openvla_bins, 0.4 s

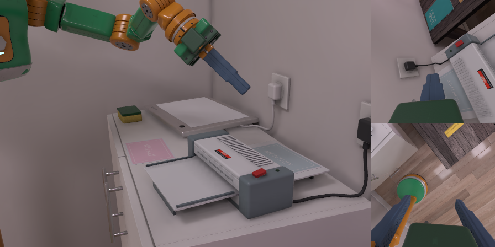R -325 -92 351, 4 95 31, -49 29 -82, 80. L 103 -67 655, 69 71 -14, -67 70 24, 0. Camera 354, -4 -95 -31

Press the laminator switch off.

128 128 128 128 128 128 255 154 147 88 156 166 99 0
